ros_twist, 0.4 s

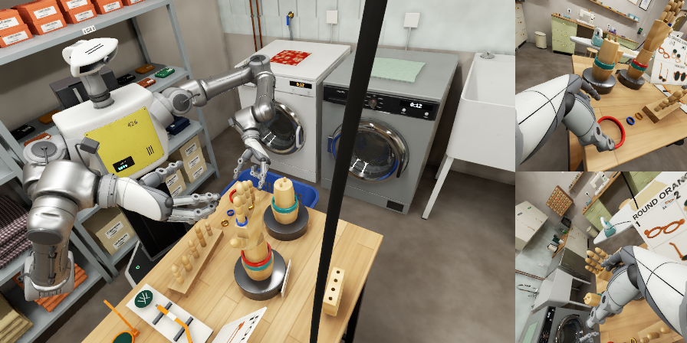R 657 -14 325, -10 95 -28, 95 0 -32, 104, tips 9 -10 133, 25 112 135, 7 113 135, -11 113 131. L 489 224 55, 16 -76 -63, -97 -23 4, 59, tips 10 1 134, 16 -103 135, 7 -47 80, -11 -44 71. Base. Camera 1120 -190 728, -62 45 -65, 67 74 -12

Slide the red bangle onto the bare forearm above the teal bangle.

right_twist: {linear: {x: 0.000, y: 0.000, z: 0.000}, angular: {x: 0.00, y: 0.00, z: 0.00}}
right_gripper: {position: 0.104}
right_thumb: {thumb_x: 0.000, thumb_y: 0.000, thumb_z: 0.000}
right_index: {index_x: 0.000, index_y: 0.000, index_z: 0.000}
right_middle: {middle_x: 0.000, middle_y: 0.000, middle_z: 0.000}
right_ring: {ring_x: 0.000, ring_y: 0.000, ring_z: 0.000}
left_twist: {linear: {x: -0.025, y: -0.012, z: -0.019}, angular: {x: -0.01, y: -0.01, z: 0.01}}
left_gripper: {position: 0.059}
left_thumb: {thumb_x: 0.000, thumb_y: 0.000, thumb_z: 0.000}
left_index: {index_x: 0.000, index_y: 0.000, index_z: 0.000}
left_middle: {middle_x: 0.000, middle_y: 0.000, middle_z: 0.000}
left_ring: {ring_x: 0.000, ring_y: 0.000, ring_z: 0.000}
cmd_vel: {linear: {x: 0.000, y: 0.000}, angular: {z: 0.000}}
